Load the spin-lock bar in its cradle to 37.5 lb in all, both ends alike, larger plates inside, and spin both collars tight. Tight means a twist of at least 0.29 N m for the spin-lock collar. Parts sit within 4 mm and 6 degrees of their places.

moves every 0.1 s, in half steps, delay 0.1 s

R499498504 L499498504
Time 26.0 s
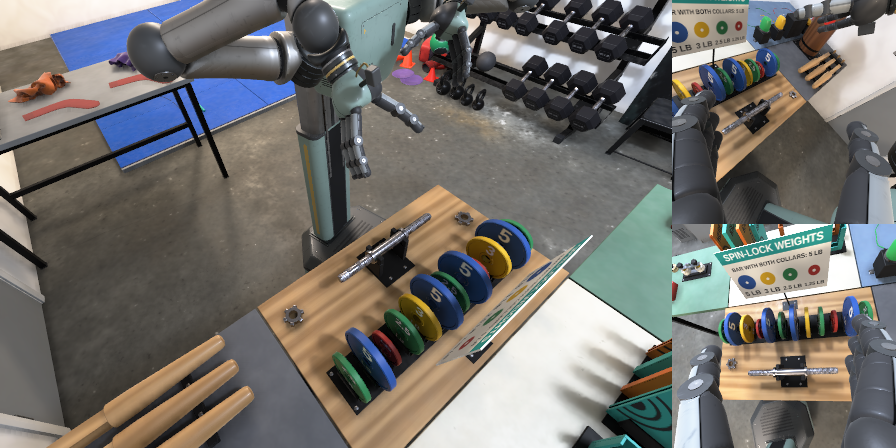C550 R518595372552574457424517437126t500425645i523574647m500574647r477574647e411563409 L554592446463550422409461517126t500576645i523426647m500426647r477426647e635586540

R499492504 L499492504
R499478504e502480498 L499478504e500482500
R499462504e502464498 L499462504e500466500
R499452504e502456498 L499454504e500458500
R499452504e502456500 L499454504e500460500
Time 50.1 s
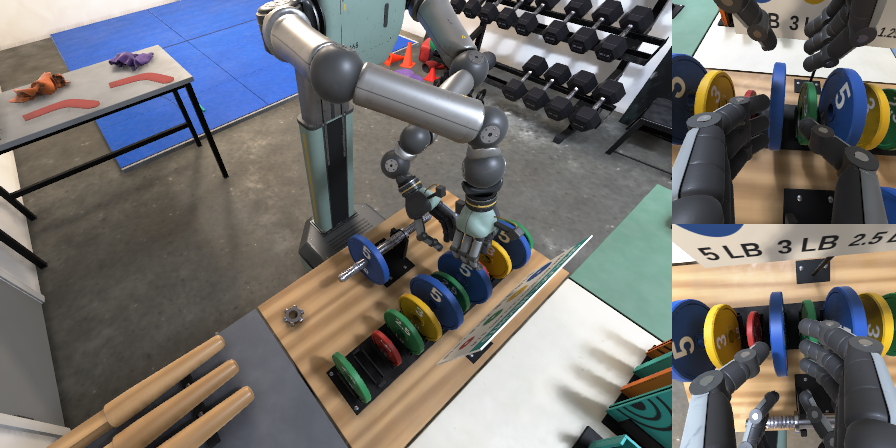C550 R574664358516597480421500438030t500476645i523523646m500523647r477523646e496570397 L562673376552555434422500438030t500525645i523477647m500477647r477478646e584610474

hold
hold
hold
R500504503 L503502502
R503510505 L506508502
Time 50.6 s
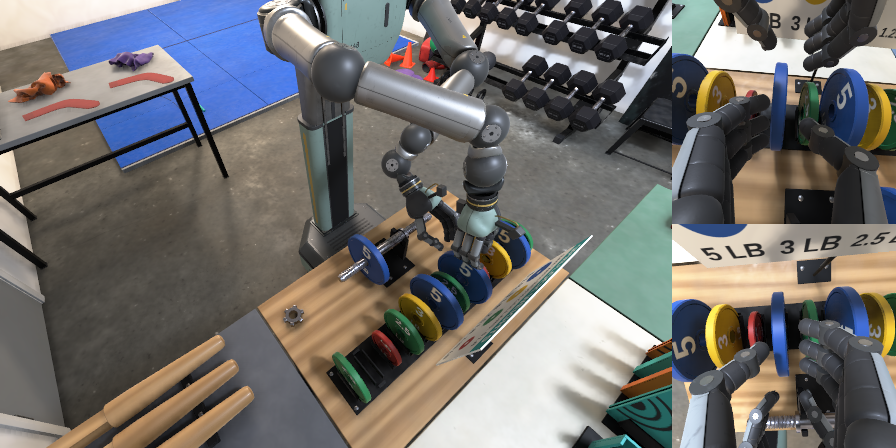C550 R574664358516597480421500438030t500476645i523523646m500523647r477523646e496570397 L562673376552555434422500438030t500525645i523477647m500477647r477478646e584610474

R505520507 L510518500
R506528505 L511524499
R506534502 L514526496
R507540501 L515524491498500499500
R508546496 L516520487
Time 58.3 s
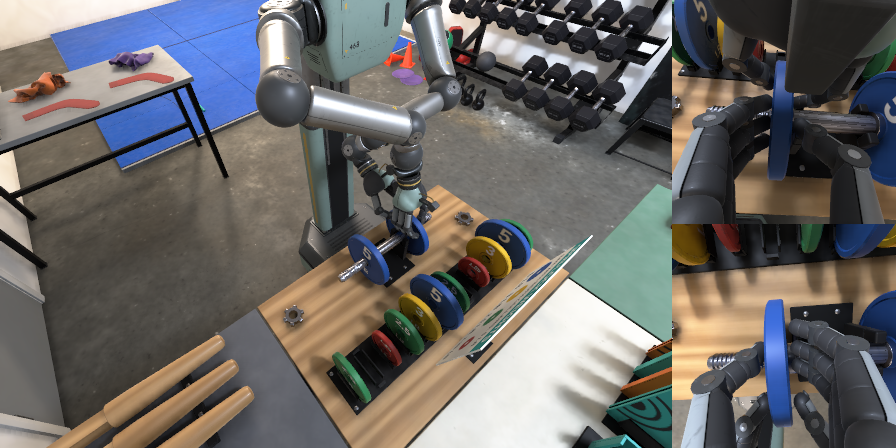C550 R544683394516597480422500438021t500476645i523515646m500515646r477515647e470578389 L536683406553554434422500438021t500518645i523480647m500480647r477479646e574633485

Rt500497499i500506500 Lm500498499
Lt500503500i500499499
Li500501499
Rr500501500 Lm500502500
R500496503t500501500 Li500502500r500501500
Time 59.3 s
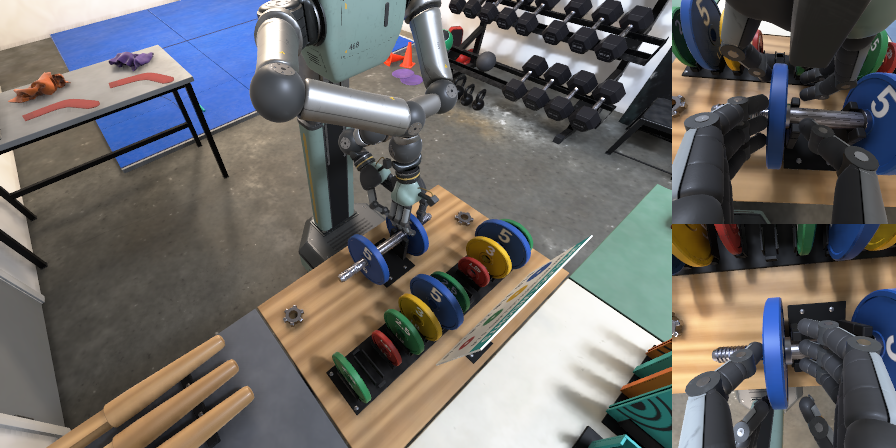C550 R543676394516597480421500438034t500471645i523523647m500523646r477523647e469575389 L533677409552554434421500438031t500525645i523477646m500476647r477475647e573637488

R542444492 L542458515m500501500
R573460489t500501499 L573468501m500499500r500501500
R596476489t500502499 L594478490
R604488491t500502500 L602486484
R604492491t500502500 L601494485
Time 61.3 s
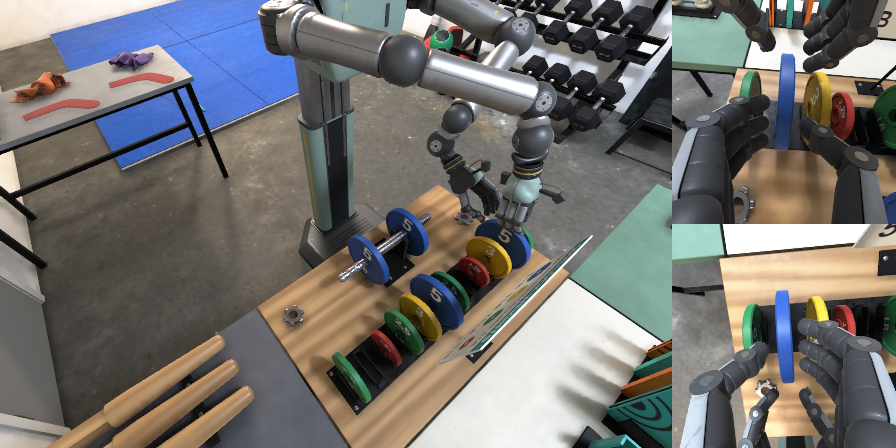C550 R609669385516597480421500438030t500475645i523523647m500523646r477523647e529578422 L597679402552554434422500438030t500525645i523477646m500477646r477477647e616597491

R498514499 L503506492
R500530497 L508512486
R502544494t500502500i500498500m500499500r500498500 L512516482t500499500i500501500m500501500r500502500
R503550490t500505500i500495500m500496500r500495500 L517518478t500495500i500504500m500504500r500505500
R503546492 L516514480r500505500
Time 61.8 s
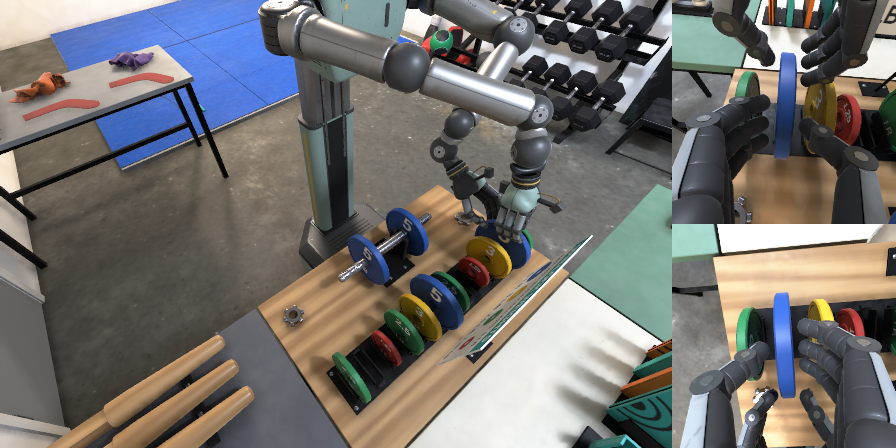C550 R610677383516597480421500438029t500476645i523522647m500522646r477522647e532584426 L600682399552554434422500438029t500524645i523478646m500477646r477478647e614596489

R502530497498498499500t500505500i500495500m500496500r500495500e517544539 L512510484t500495500i500504500m500504500r500505500
R499516502t500505500i500495500m500496500r500495500e506524518 L507508491t500495500i500504500m500504500r500505500
R494504501t500505500i500499500m500496500r500499500e501510506 L501502496t500495500i500504500m500504500r500505500
Rt500505500i500501500m500496500r500501500 L498500499t500501500i500504500m500504500r500505500
Rt500501500i500499500m500501500r500499500 Li500504501m500504501r500500499
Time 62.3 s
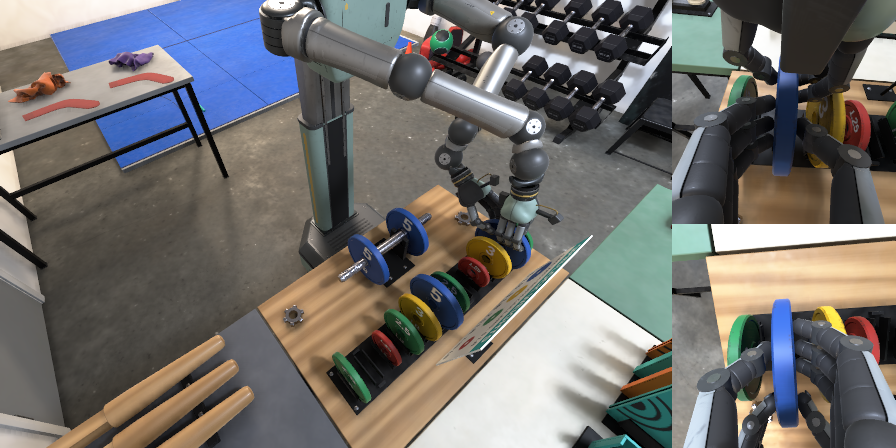C550 R612683382516597480422500438017t500483645i523517647m500517647r477517647e536593434 L603685395552554434422500438017t500518645i523484646m500483646r477484647e612596487

Rt500508497i500493498m500495498r500493498 Li500499500m500504500r500500499
Rt500516492i500487496m500490496r500487496 Lm500505500r500499500
Rt500523488i500485494m500486495r500484494 Lt500495499i500503499m500502499r500502500
Lt500485495i500509498m500506498r500507498
R493494505i500486495e496492492 L497496500t500477490i500514496m500511496r500512496
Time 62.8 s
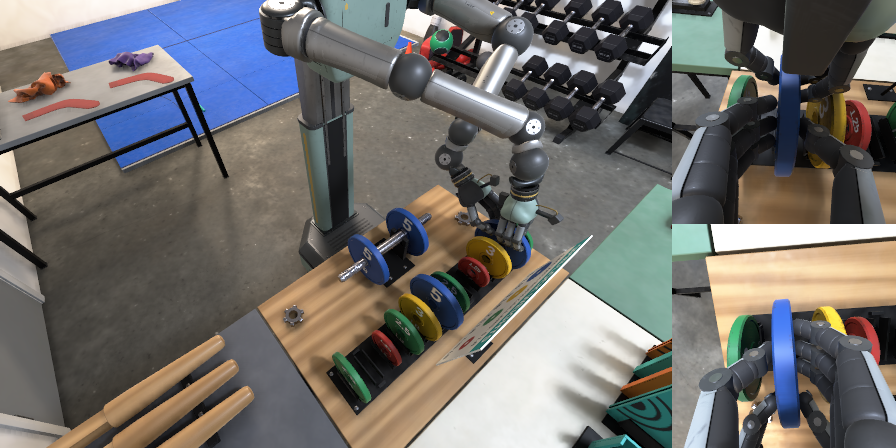C550 R612683382516597480422500438013t500485644i523516646m500516646r477516647e536593434 L603685395552554434422500438016t500520645i523485646m500486647r477485646e612596487

R493490505 L499488502t500476488i500513495m500513495r500512495
R493482505 L498480503t500476488i500514494m500514494r500513495
R491466505 L496464502500500500500
R487450507 L491448505
R471442520 L478440518
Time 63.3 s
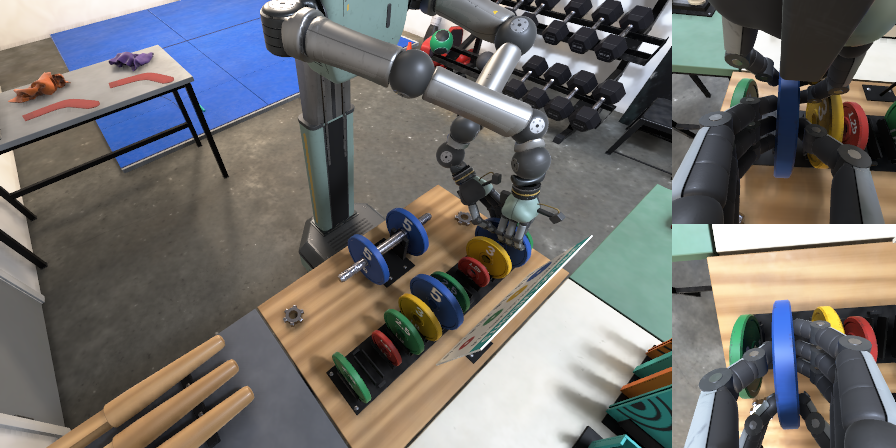C550 R612681382516597480422500438013t500485644i523516647m500516646r477516646e535589431 L603682395552555435422500438013t500518644i523487647m500487646r477487646e613595488

R456438536 L459438536
R443442549501500498500 L444442548
R438452556e440462440 L439452554e500560523
R441468555e451480456 L442466554e490580523
R449478551e462484470 L449476549e480596525
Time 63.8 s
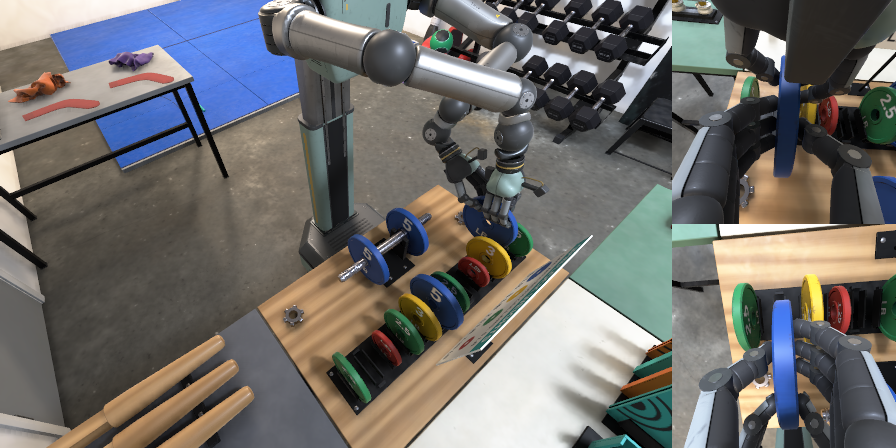C550 R600668392516596479422500438013t500485644i523516647m500516646r477515646e520572412 L591669406552555435421500438013t500518644i523487646m500487646r477487646e616602493

R449488551e469486478 L450486547e465622544
R440500557e467494477 L442498554e458632563
R433512559e466502476 L437508557e465596557
R427524554e467512477 L431520552e475552526
R427536544e469520478 L430532544e477526500
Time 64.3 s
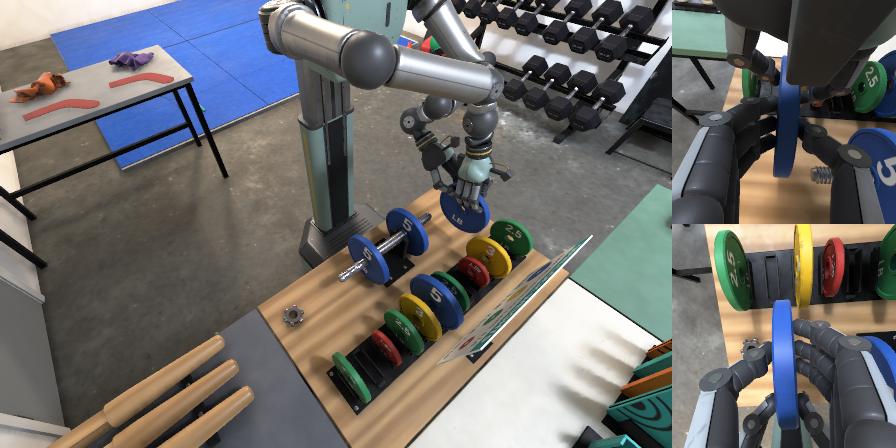C550 R585670405517596479422500438013t500485644i523516647m500516646r477515646e509568404 L576671419552556435421500438013t500518644i523487646m500487646r477487646e606633508

R429548538e474526482 L431542535e473518486
R437548532e478528485 L438544530e475512480
R452536526e485524490 L453534524e481506482
R468520521e491516495 L471516518e487504487
Ri500485494r500487495e497508498 L486504512e493502492
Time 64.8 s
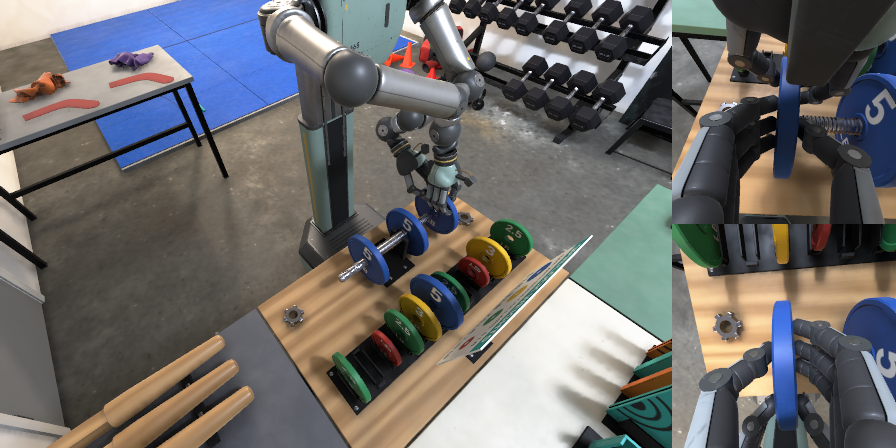C550 R570681413516597480422500438013t500485644i523516647m500516646r477515646e502574399 L561682427552555435421501438013t500518644i523487646m500487646r477487646e599639507

R494496508 Le498498493
hold
hold
R496496505
R494496501 L496494499
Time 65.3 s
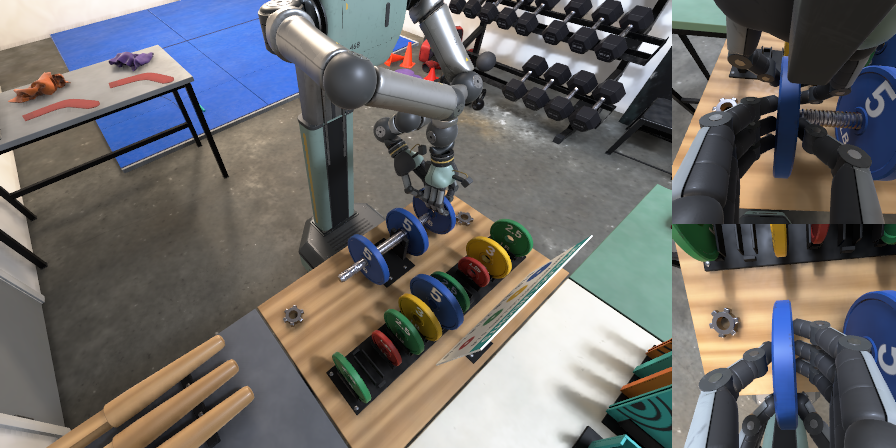C550 R569682414516597480422500438013t500484644i523516647m500516646r477515646e501575399 L560683427552555435421500438013t500518644i523487646m500487646r477487646e598640507

R493498499 L494496495497498500500
R491498495 L492496494
R491498495 L492494494
R490496497 L491492495
R488494498 L490492497
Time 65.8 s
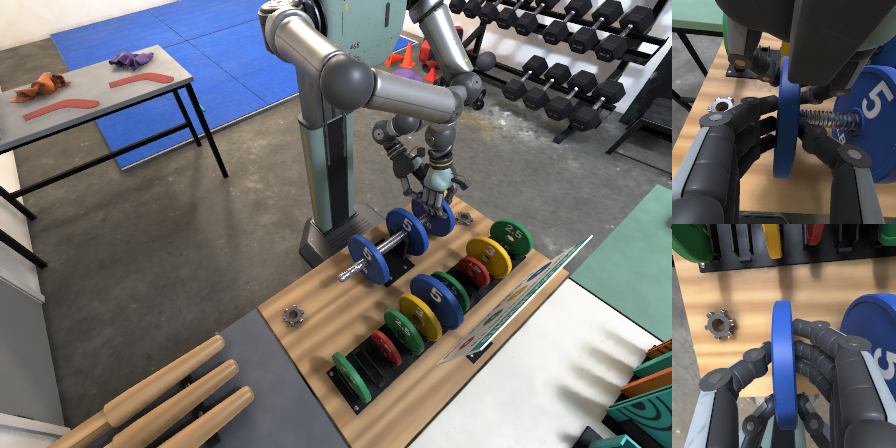C550 R568683412516597480422500438013t500484644i523516647m500515646r477515646e500575398 L559684425552555435422500438013t500518644i523487646m500487646r477487646e596640505

R488494498 L488492496
R488494498 L488492496
R488494498 L490492497
R488494498 L490492497
hold
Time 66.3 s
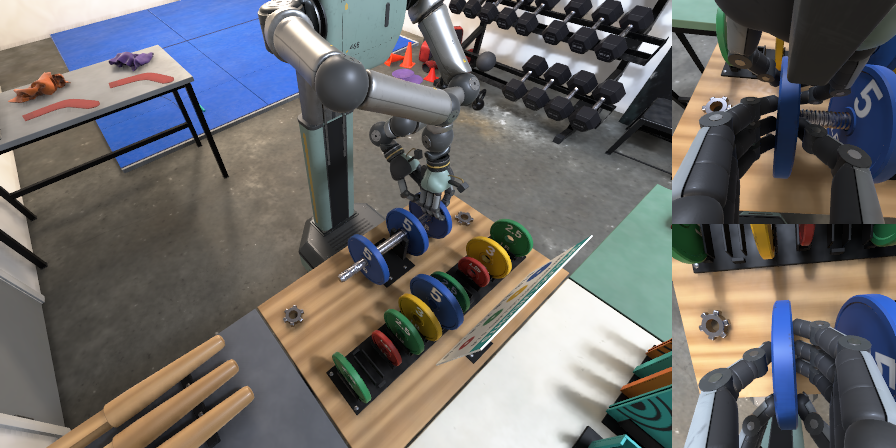C550 R566683410516597480422500438013t500484644i523516647m500515646r477515646e497575397 L557684424552555435422500438013t500518644i523487646m500487646r477487646e594640503

hold
hold
R492492501 L493490499
R485498493t500517492i500488495m500491497r500490497 L486496492t500482492i500511496m500510496r500510496
R479500488t500506498i500496499m500497499r500497499 L480498487t500494498i500504499m500503499r500503499
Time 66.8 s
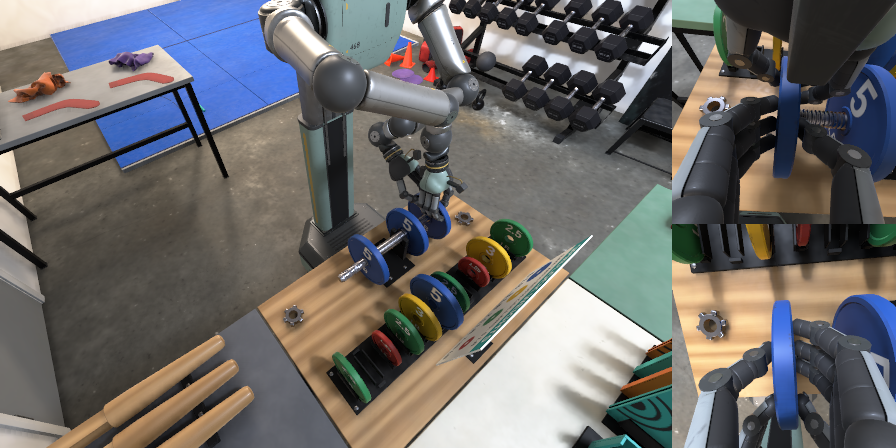C550 R564683409516597480422500438013t500484644i523516647m500515646r477515646e496575396 L556684423552555435422500438013t500518644i523487646m500487646r477487646e593640502

R474498487499500502500t500499500i500501500m500501500r500501500 L477496484t500501500i500499500m500499500r500499500
R474498487 L477496484
R477500490t500501499i500502500m500502500r500501500 L479498488499504502500m500501500r500502500
R483502492t500501499i500502500m500502500r500502500 L483500492495512506500r500502500
R488500493t500500499i500504500m500504500r500504500 L487500494493520509500t500501499i500500499m500500499r500500499
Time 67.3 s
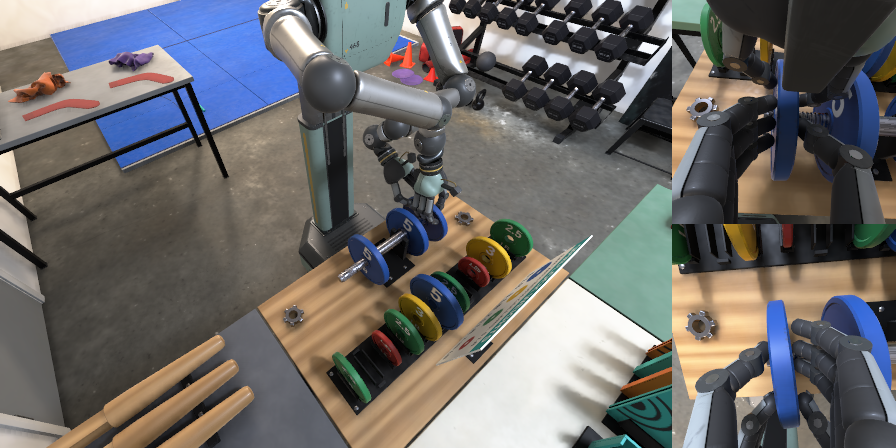C550 R560683406516597479422500438019t500479645i523517647m500517646r477516646e491575395 L551683419551554433421498439017t500519645i523484647m500484647r477484647e589638497

R494498495t500498499i500506500m500505500r500505500 L490498497493524512500t500505500i500496499m500496499r500496499
R498496496t500498499i500504500 L491498498493526515500t500509500i500490499m500490499r500491499
R503488492t500497499r500503500 L496498502496526518500t500510501i500488499m500488499r500489499e529320418
R510476487t500498500 L502500504502524520500i500490499m500490499r500490500
R514468486 L503500505505522522500t500503500e485316445
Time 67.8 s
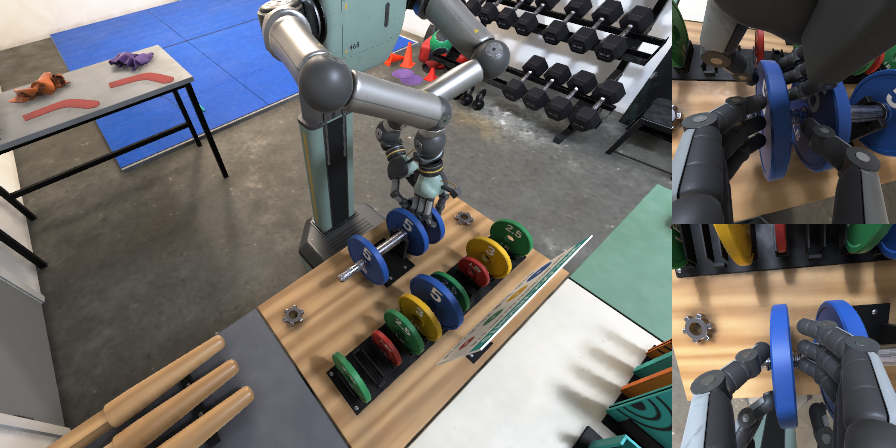C550 R560681403516597479422499438027t500477644i523522647m500522646r477521646e490574394 L549682417527554420411483458037t500527645i523473646m500472646r477473646e599607481

R516466482 L506498505509522525500t500501500i500500501m500501500r500500501e472332465
R518464481 L511496506509524527500t500504500i500499501m500499501r500499500e478364485
R516466482e505480504 L510494503508522529500e540440527
R515468484e506478505 L508488499505522529500t500504500e591504559
R520470485 L511488499502522530500e590520564
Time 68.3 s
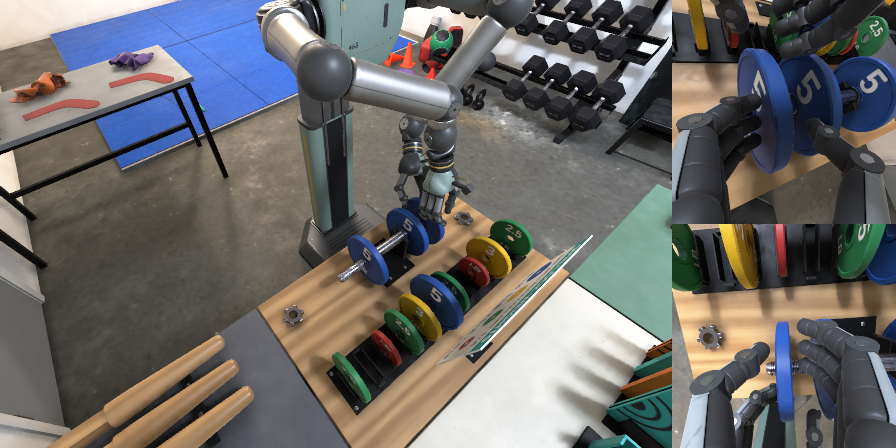C550 R564672398516597480422500438028t500476645i523522647m500522646r477522646e490569395 L550682417497562421411463474045t500531645i523469647m500469647r477469646e599572475

R516474487 L508490499501522531500t500502500i500499500m500499500r500499500e572520557
R509476489 L505490497500520533500t500505500i500496500m500496500r500496500e562524554
R505482491 L504490495500518533500i500496500e556532555
R502486494e502500501 L502490494500518533500i500496500m500497500r500497500e549536554
R504488495e502496501 L501492493499516530500e538540548
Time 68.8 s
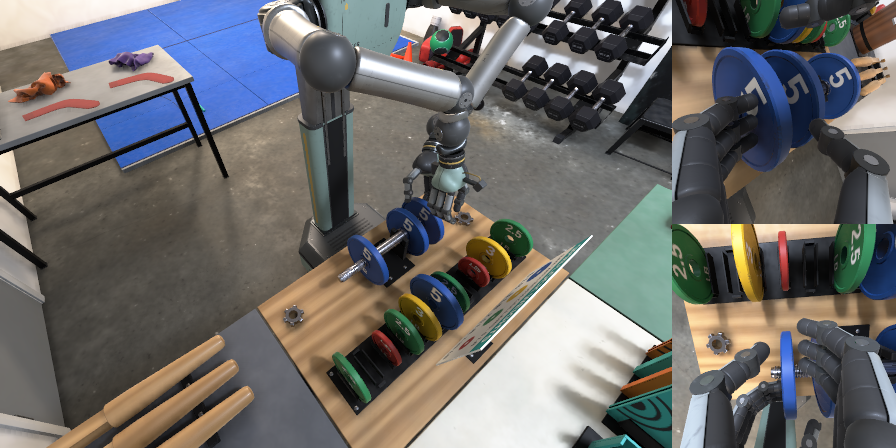C550 R568666394516597480422499438028t500476645i523522647m500522646r477522646e491565396 L551679416463556426424436490054t500536645i523465647m500464647r477464646e621579494

R502492497 L495498491501512521500t500503500i500496500m500496500r500497500e520540529
R500496497 L487504487500506513500t500503500e507536513
L477506484i500497500e497532500
L471508482500502503500e492530494
L469506481m500501500e487526487
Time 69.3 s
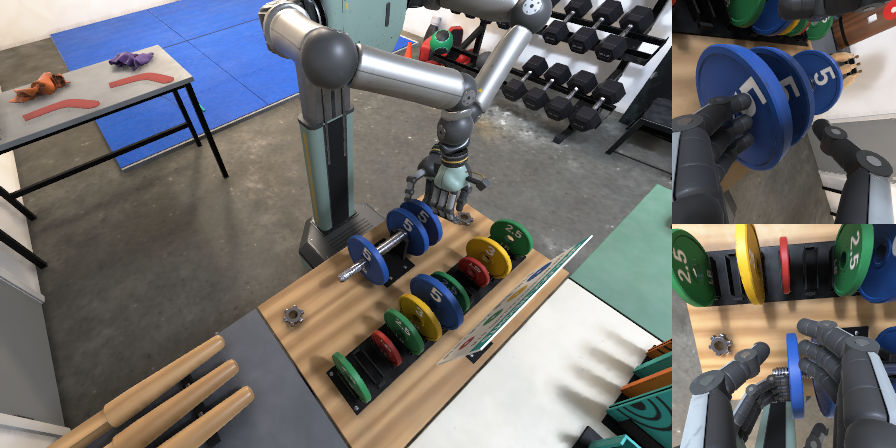C550 R569666394515597479422499438028t500476645i523522647m500522646r477522646e492564396 L550679413454551428431428494062t500539645i523459646m500460647r477460646e624586498

L469506481i500502500r500501501e487524487
L469502481m500502500e489526491
L471502482i500503500m500503500r500502501e489526491
R497498500 L476502486e492526497
L479502488i500504501m500504500r500503500e494522498
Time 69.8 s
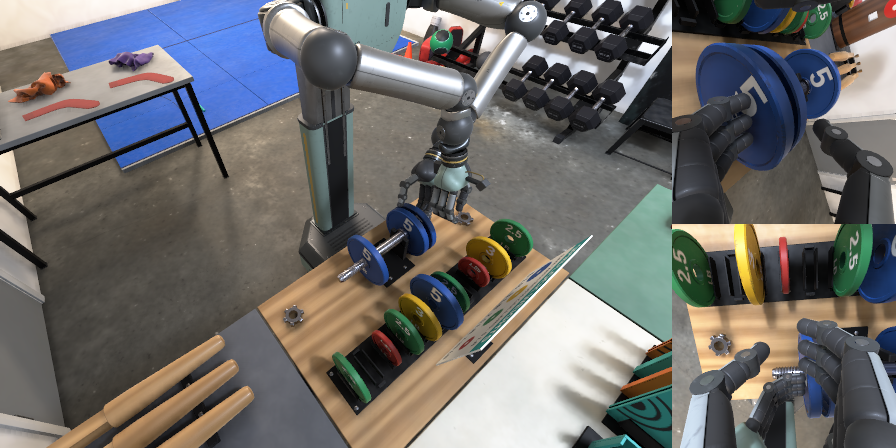C550 R568666394515597479422499438028t500476645i523522647m500522646r477522646e492564396 L544679409453551428431428494062t500539645i523459646m500460646r477460647e622590497

L483502492r500503500e498522503
L488500496i500504501m500504500r500503500e499520504
L496496502e504516511
L501492506i500504500m500504500r500503500e511512519
L505490509r500503500e512508520
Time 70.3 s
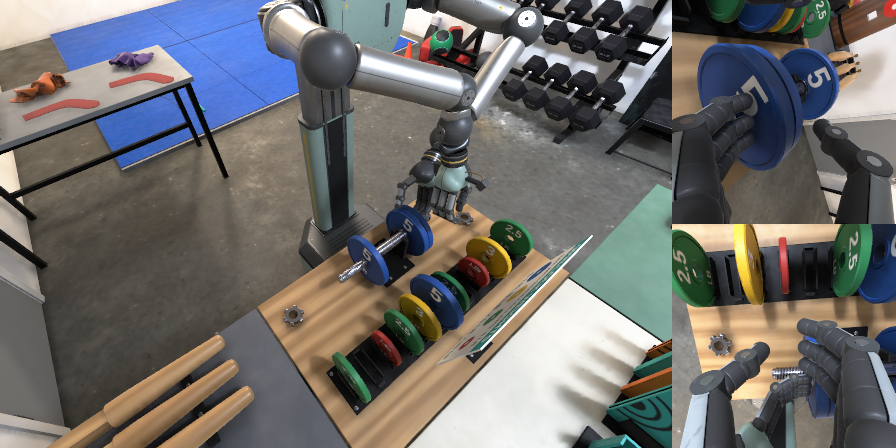C550 R568666393516597479422499438028t500476645i523522647m500522646r477522646e491564396 L543679408453551428431428494060t500539645i523461647m500462647r477461647e622594498

L508492512m500502500e512506520
Li500499500m500499500r500499500
Lm500498500
L500500503i500498500
hold
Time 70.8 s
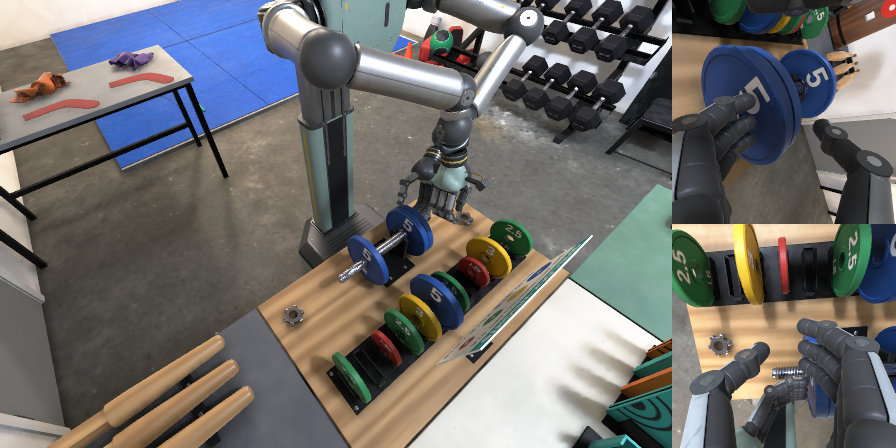C550 R568666393516597479422499438028t500476645i523522647m500522646r477522646e491564396 L545677410452551428431428494059t500539645i523463647m500463647r477462647e625595502

L500498503
L507492508
R502496501t500499500i500501499m500501500r500501500 L516486512500498497500t500498500i500502500m500502500r500502500
R512494497 L528480510500492490500t500494500i500506500m500506500r500506500
R524492496i500501500 L540476504501488483500t500491500i500509500m500509500r500509500
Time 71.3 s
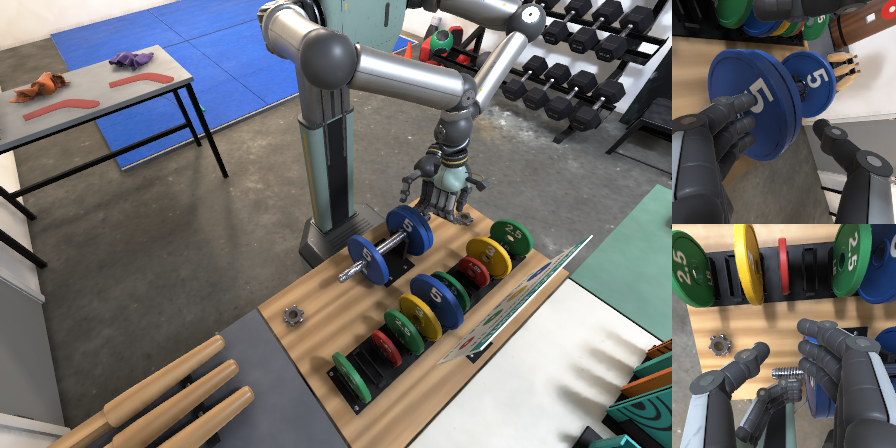C550 R569665393516597479422499438029t500476645i523522646m500522646r477522646e492564396 L547676411454552428430429493058t500539645i523463647m500463647r477463647e626594504

R532492492 L545478498502484478500t500489500i500511500m500511500r500511500
R536492490 L545480492503480474500t500498500i500501500m500501500r500501500
R539490490 L544482489502478471500t500492498i500504499m500504499r500505499
R540490488 L546484488502478471500t500498500i500502500m500502500r500503500
R539494490 L546488488502478471500t500496500i500505500m500505500r500506500
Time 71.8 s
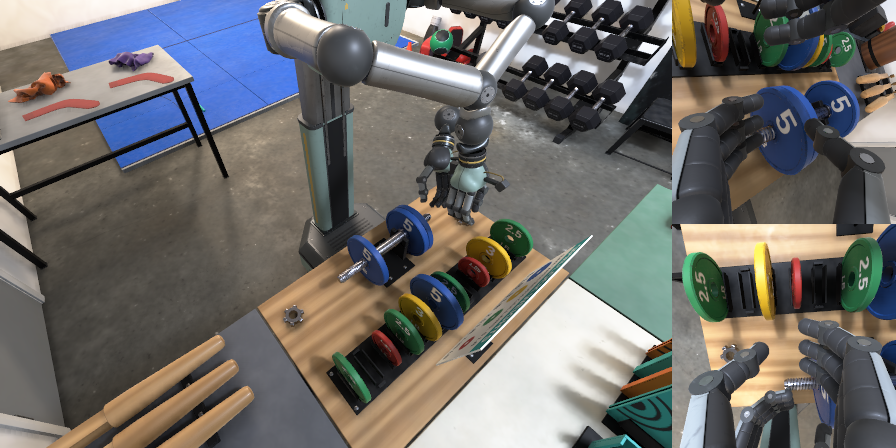C550 R579663390515597480422499438030t500475645i523523647m500523646r477523646e499564399 L561671409480561423418447479039t500529644i523472647m500472646r477472647e628585504

R539496490 L544492489504478472500t500497501i500504500m500504500
R537496489 L546496488504478472500t500491498i500505499m500504499r500505499
R537498489 L547498486502478471500t500499500i500501500m500501500r500501500
R537500489500500497500 L546502488501478473500t500498500i500502500m500501500r500502500
R539500490 L546506488501478473500t500502501i500500501r500499500
